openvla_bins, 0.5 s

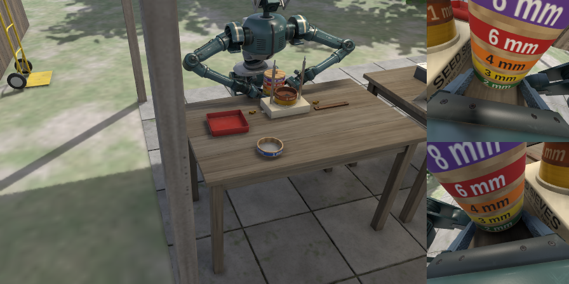R 320 -295 2087, 88 18 44, 27 57 -77, 100. L 417 -312 2109, -86 51 5, -29 -56 78, 100. Base. Camera 1014, -2 -81 -59

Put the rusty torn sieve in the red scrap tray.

110 125 119 128 128 128 255 139 124 129 128 128 127 255 128 128 128
